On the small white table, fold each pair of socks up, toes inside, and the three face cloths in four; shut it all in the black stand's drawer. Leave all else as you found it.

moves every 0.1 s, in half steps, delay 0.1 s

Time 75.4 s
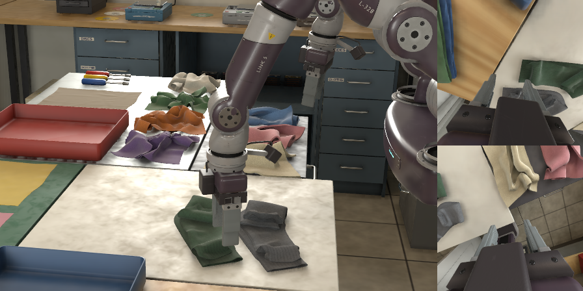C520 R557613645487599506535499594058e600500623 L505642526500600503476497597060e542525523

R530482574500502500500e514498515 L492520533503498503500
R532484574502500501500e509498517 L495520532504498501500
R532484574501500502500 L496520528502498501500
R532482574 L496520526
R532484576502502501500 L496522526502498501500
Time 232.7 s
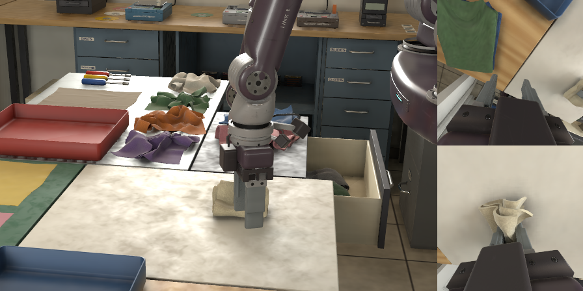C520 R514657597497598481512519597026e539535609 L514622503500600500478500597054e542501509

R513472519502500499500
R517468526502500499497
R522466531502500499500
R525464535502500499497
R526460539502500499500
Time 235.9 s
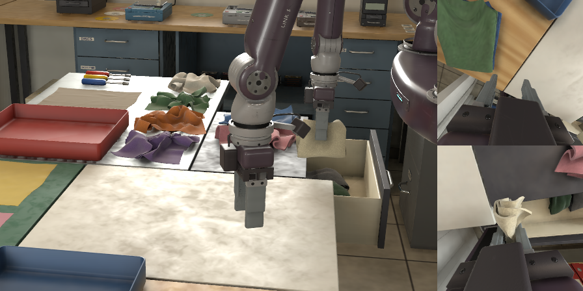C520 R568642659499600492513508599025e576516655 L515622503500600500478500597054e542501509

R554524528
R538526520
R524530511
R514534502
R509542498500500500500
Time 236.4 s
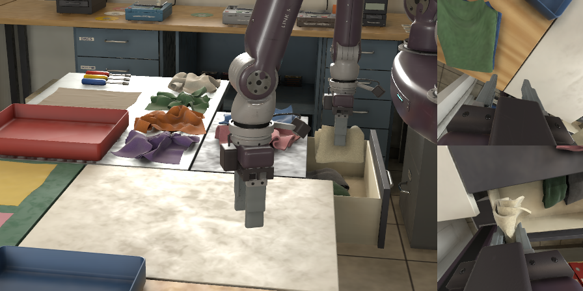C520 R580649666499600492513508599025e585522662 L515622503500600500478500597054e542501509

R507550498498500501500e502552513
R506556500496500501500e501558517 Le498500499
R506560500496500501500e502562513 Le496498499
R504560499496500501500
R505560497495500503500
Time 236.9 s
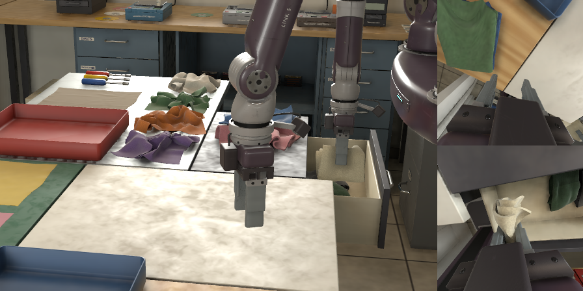C520 R581662666499599489512511599025e586536665 L514622503500600500478500597054e542501509

R502554499495500503500
R502550499496500501500
R500546500496500501500
R498542499496500501500
R496538499496500501500
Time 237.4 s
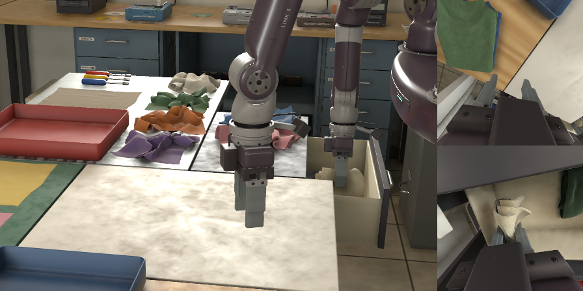C520 R582678665498599484512516598025e586552668 L515622503500600500478500597054e542501509

R497538497496500501500
R494536498498500501500
R490534499498500501500
R488532499496500501500
R490530497496500501500
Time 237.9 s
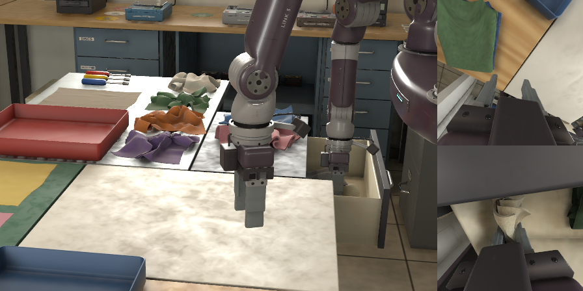C520 R580688665498598480512520597025e585563670 L515622503500600500478500597054e542501509

R494518498
hold
hold
hold
R500498500499500502500
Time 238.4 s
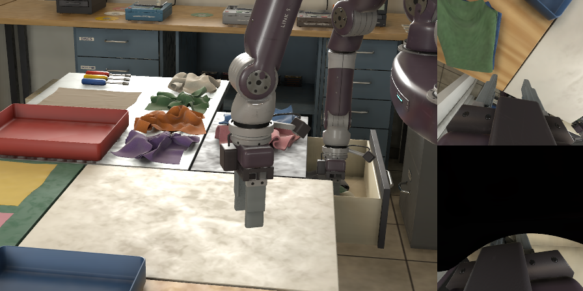C520 R578692665498598478512522597025e584568670 L515622503500600500478500597054e542501509

hold
hold
hold
R500504500
R499512502
R499516504
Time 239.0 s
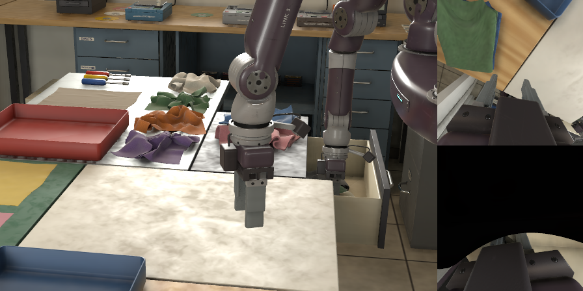C520 R578693665497597478512522597025e584568670 L515622503500600500478500597054e542501509

R500516506
R500514506
R502514507
R501512511
R503512511
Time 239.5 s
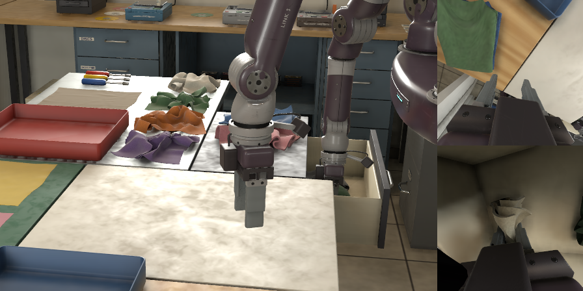C520 R578697667497597478512523597025e584573670 L515622503500600500478500597054e542501509

R504510514
R503510518502502499500
R504508516
R504508516504500501500
R502510515
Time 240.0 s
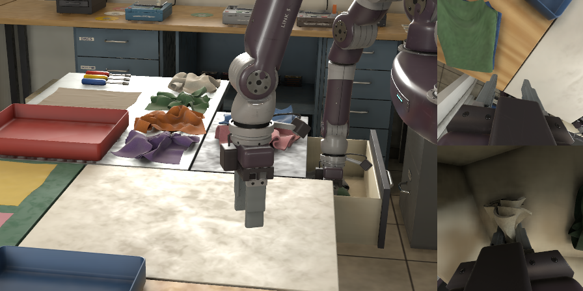C520 R578700671498598478513522597025e585576672 L515622503500600500478500597054e542501509

R502510513502500499500
R503510511502500499500
R503508509504500499500
hold
R501502502502500501500
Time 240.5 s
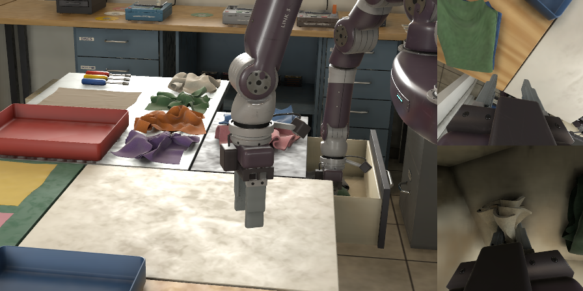C520 R579703674498598480512520597025e586579673 L515622503500600500478500597054e542501509

hold
hold
R501502502504500499510
R501502504506500500514
R501502502506500500500
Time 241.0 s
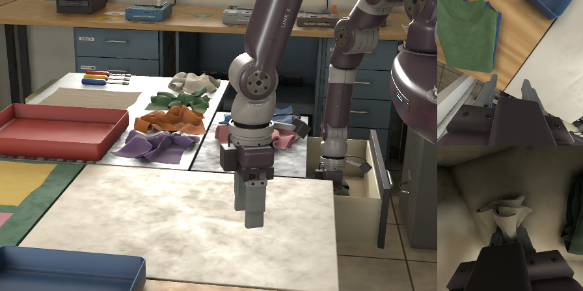C520 R579703675498598481512519597035e586579673 L515622503500600500478500597054e542501509

R501500502506500500509
R501500502506500500500
R501500502506500500509
R501500502507500498500
R503500503507500498509
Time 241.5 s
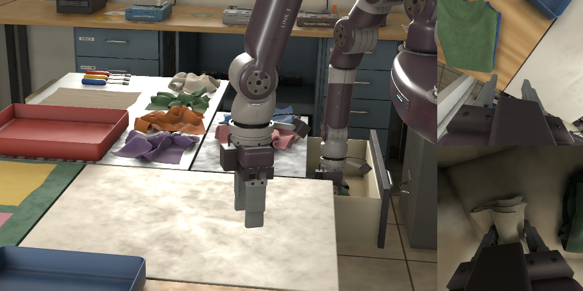C520 R579704676498599486512514598057e586579672 L515622503500600500478500597054e542501509

R501498504506500500500
R501498504506500500509
R501500504
R503500503504500499509
R503500503
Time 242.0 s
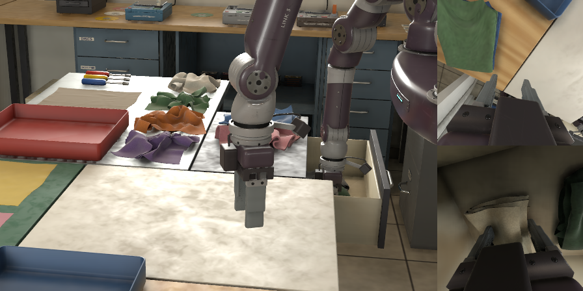C520 R579704677499600491512509599075e585578671 L515622503500600500478500597054e542501509

R501500502502500501510
hold
hold
hold
R502488501
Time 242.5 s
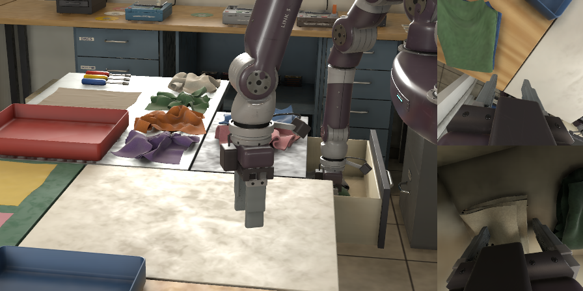C520 R579704677499600492512508599094e585578671 L515622503500600500478500597054e542501509

R502478501
R502470501
R502468499
R504464499
R504462499
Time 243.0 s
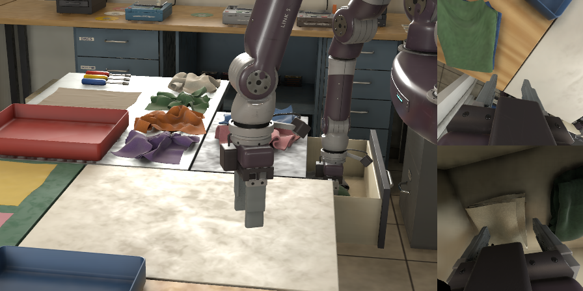C520 R579697678499600493512507599094e585573672 L515622503500600500478500597054e542501509

R504458499502500501500
R506454500
R508450500502500499500
R510448501
R513444500502500499500
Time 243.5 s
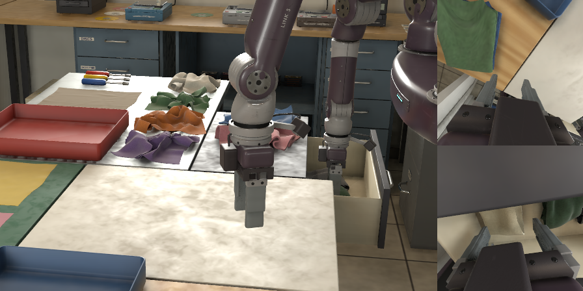C520 R581686678499600495513505599094e586561672 L515622503500600500478500597054e542501509

R515442500504500499500
R516438501
R518434501502500499500
R520430504504500499500
R518432503504500499500
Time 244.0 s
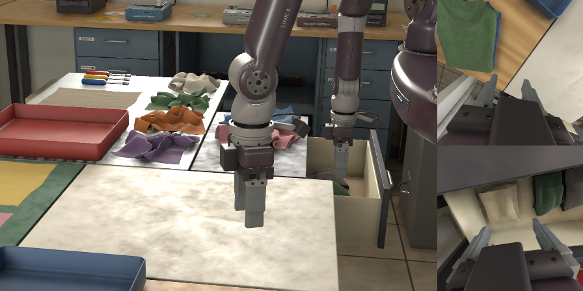C520 R584670679500600498513502599094e588545671 L515622503500600500478500597054e542501509

R513458500
R507484498
hold
hold
hold
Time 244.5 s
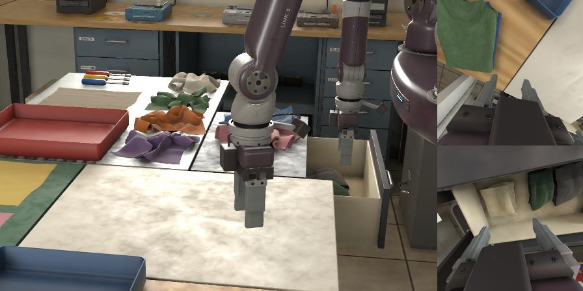C520 R586662679500600500513500599094e590536671 L514622503500600500478500597054e542501509

hold
R501498496
hold
hold
hold
R501474504500500500494
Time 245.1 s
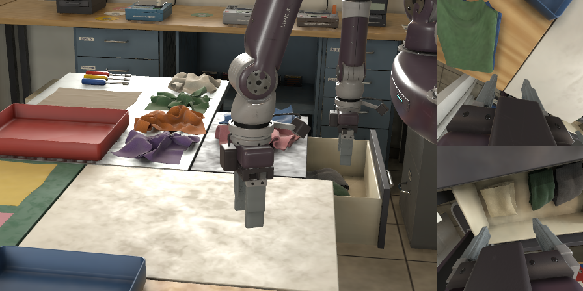C520 R586662679500600500513500599094e590536671 L514622503500600500478500597054e542501509

R499448510502500501488
R496436513
R494440513500500500494
R491444516
R489448517498500499494
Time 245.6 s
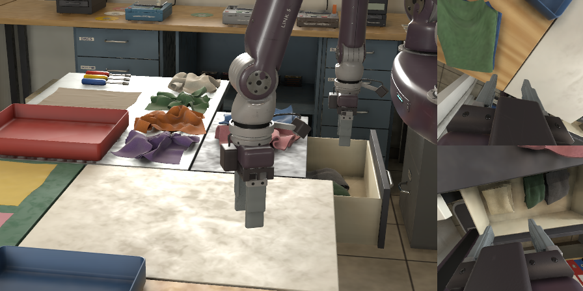C520 R585649682500600501513499599076e589525673 L515622503500600500478500597054e542501509

R487452517
R487456517
R485464516e484466518 Le502500501
R483472514
R481474515500500500496
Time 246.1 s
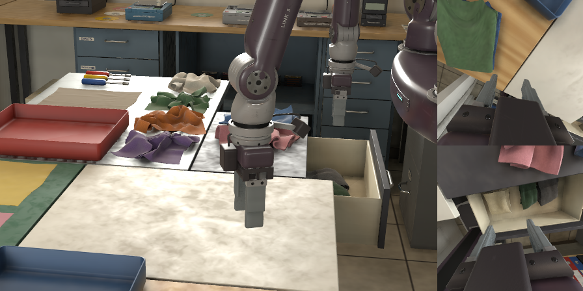C520 R581638687500600500513500599070e585513678 L514622503500600500478500597054e542501509

R476472518
R467468521
R459468525
R452470528500498500496
R448474528
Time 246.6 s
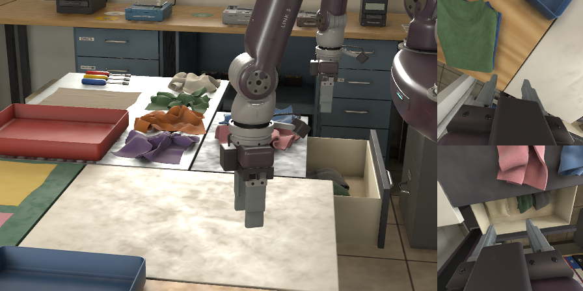C520 R572631692500600500513500599062e582507675 L515622503500600500478500597054e542501509

R443478529
R441480531
R446484526
R468490516
R491496503502500501497
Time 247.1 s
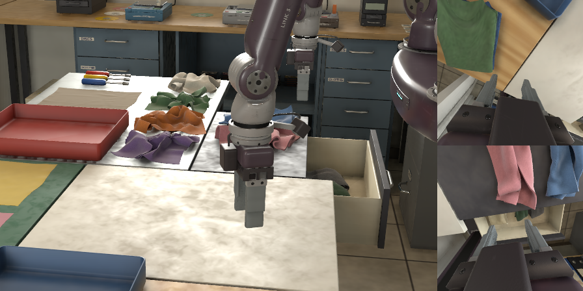C520 R558626700500600500512500599062e576507672 L514622503500600500478500597054e542501509

hold
hold
hold
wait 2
R503498497
B500499500
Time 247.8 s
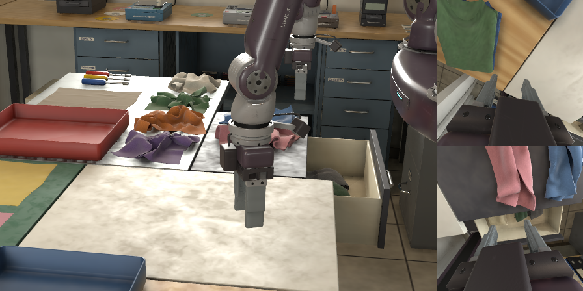C520 R557626700500600500512500599059e575508672 L514622503500600500478500597054e542501509

R502498494 B500498500
R500498494 B500497500
R500500492 B500497500
R500498492 B500496500
R501498490 B500495500
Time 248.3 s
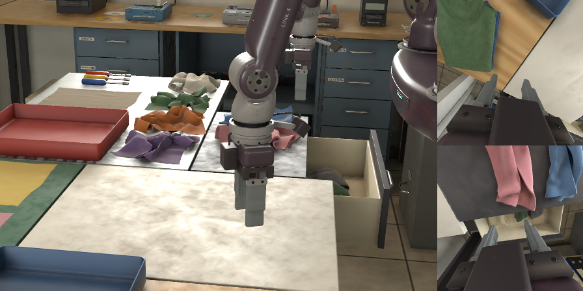C520 R557626700500600500512500599059e575507673 L515622504500600500478500597054e543501510

R501498488 B500494500
R501498488 B500494500
R500498485 B500493500
R499498483 B500492500
R499498483 B500492500
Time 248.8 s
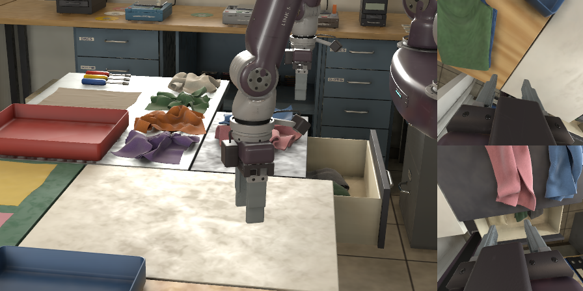C520 R557626700500600500512499599059e575506674 L515622507500600500478500597054e543501513

R499498481 B500492500
R500498479 B500491500
R500498479 B500490500
R500498477 B500489500
R500498477 B500488500
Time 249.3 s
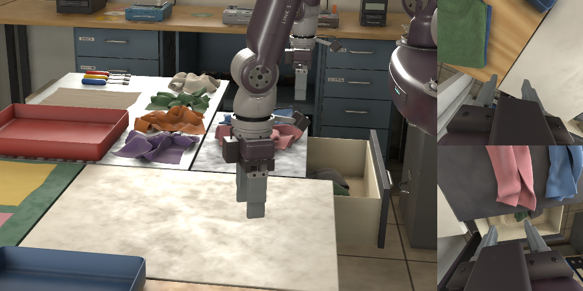C520 R557626700500600500512499599059e574505677 L516622512500600500478500597054e543501517

R499498477 B500488499
R499498475 B500488499
R498498472 B500487500
R498498470 B500486500
R500498473 B500486500
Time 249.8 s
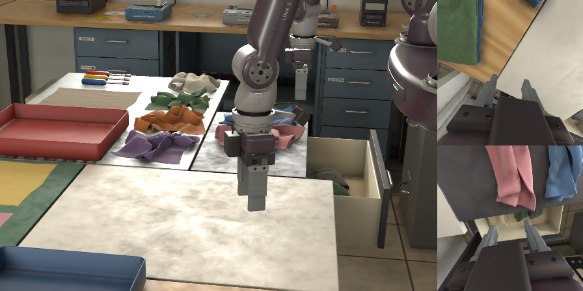C520 R557626700500600501512499599059e573504680 L516622519500600500478500597054e544501524

R498498472 B500486500
R498498470 B500485500
R499498468 B500485500
R499500466 B500485500
R499500466 B500484500
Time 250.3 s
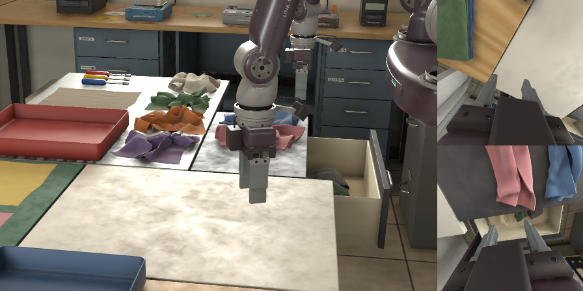C520 R557626700500600500512500599059e572502684 L517622526500600500478500597054e545501531

R498498466 B500483500
R497498468 L502498501 B500483500
R498498466 B500483499
R499498466 B500483499
R498498466 B500483500
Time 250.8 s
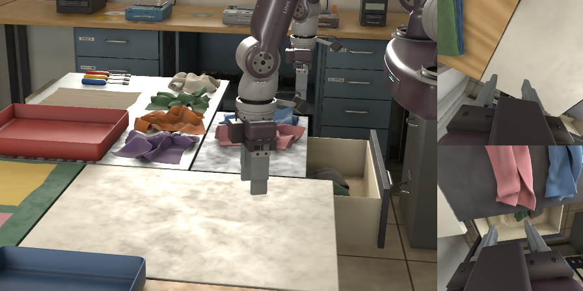C520 R557626700500600500512500599059e570501688 L518622535500600500478500598054e546501540

R498498464 B500482500
R499498462 B500482500
R498498464 B500482500
R498498464 B500482500
R496498463 B500482500
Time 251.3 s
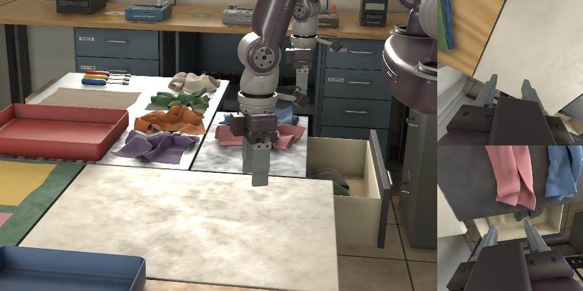C520 R557626700500600500512500599059e568500692 L519622545500600500478500598054e547501549

R498500464 B500482500
R498500464 B500482500
R499498462 B500482500
R498498464 B500482500
R498498464 B500482499
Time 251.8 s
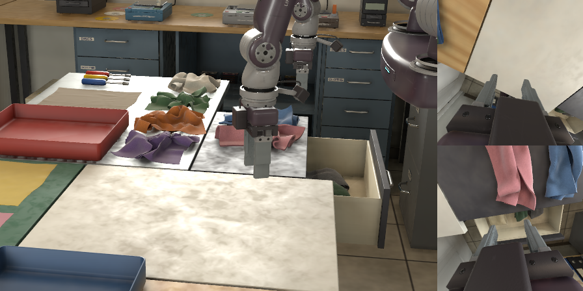C520 R557626700500600500512500599059e565500695 L520622554500600500478500598054e548501559

R498498464 B500482499
R498498466 B500482500
R497498468 B500482500
R498498466 B500482500
R498498466 B500482500
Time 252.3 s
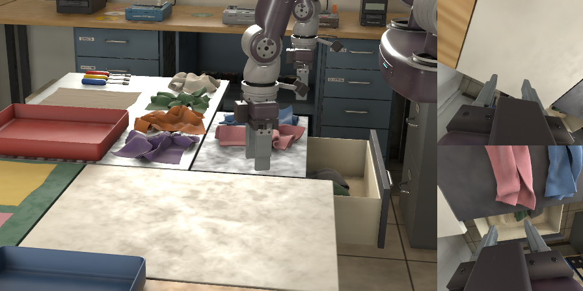C520 R558626700500600500512500599059e564500697 L521622564500600500478500598054e549501568

R498498466 B500483500
R497498468 B500483500
R497498468 B500484500
R496498470 B500484500
R498498470 B500484500
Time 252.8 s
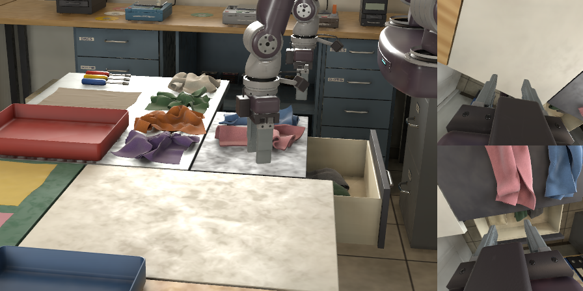C520 R557626700500600500512500599059e563499698 L522622572500600500478500598054e550501577

R498498470 B500484500
R500498471 B500485500
R500500471 B500485499
R500500471 B500485499
R499500475 B501486500
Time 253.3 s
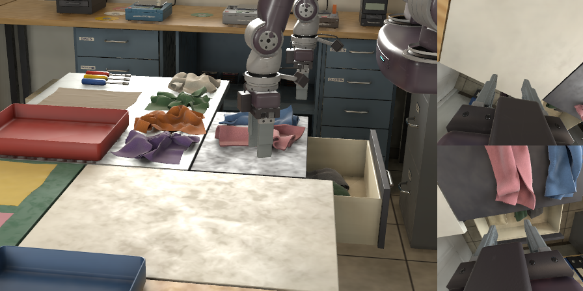C520 R557626700500600500513500599059e563499699 L523622581500600500478500598054e551501586

R499498477500500500500 B501487500
R499498475 B500487500
R499498477 B500488500
R500498477 B500488500
R500500479 B500489500
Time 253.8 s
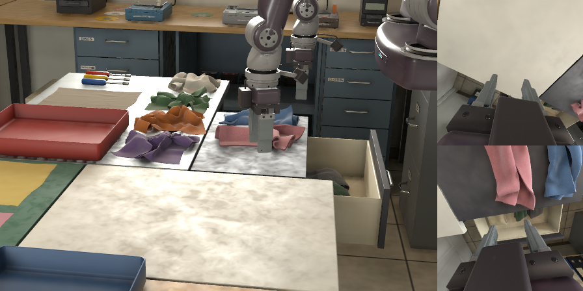C520 R557626700500600500513500599059e563499699 L524622587500600500478500598054e552501593

R499500481 B500489500
R499498481 B500490500
R499498481 B500491500
R500498485 B500492500
R500498485 B500492500
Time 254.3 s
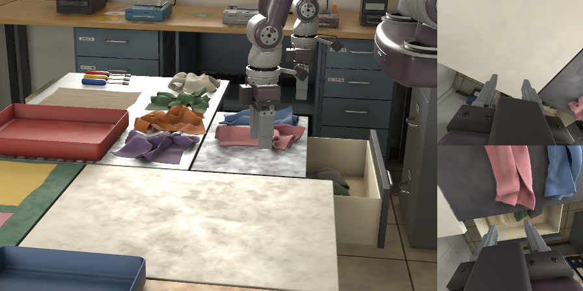C520 R557626700500600500513500599059e564499700 L525622593500600500478500598054e553501598

R500500487 B500492500
R501500488 B500493500
R501498490 B500494500
R501498490 B500495500
R501498490 B500495500
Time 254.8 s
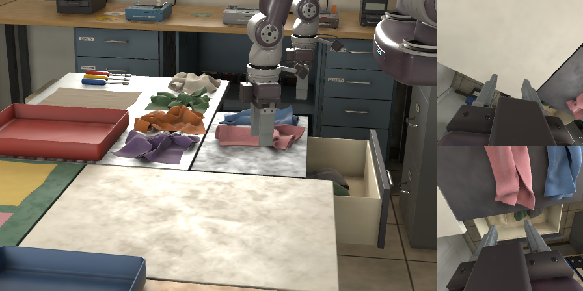C520 R557626700500600500513500599059e564499700 L525622596500600500478500598054e553501602

R500500492 B500496500
R501498496 B500497500
R502498499 B500497500
R501498498
R501500498
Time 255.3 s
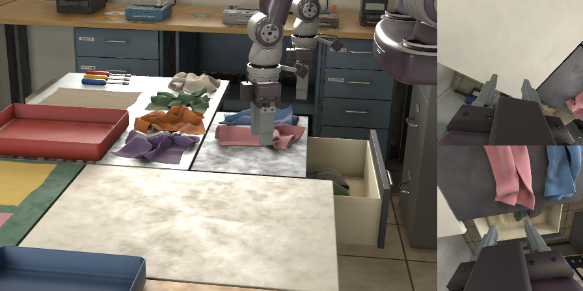C520 R557626700500600500513500599059e565499701 L525622598500600500478500598054e553501604

hold
hold
hold
hold
R502500501499500502500 L491500545500504500500e499508531
